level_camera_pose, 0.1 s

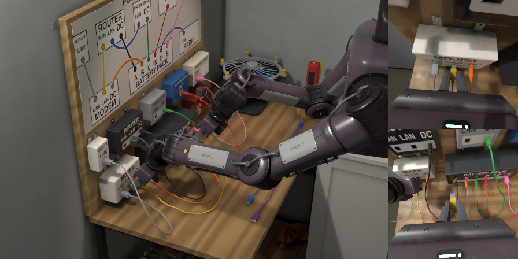R -1 910 1500, -53 82 24, 42 1 91, 14. L -189 1021 1405, -51 83 24, 42 0 91, 14. Base. Camera 1085, 0 50 86, 100 1 0
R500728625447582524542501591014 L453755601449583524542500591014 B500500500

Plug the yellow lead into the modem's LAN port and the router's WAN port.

R500728625447582523542501591000 L451755602448582524542500591000
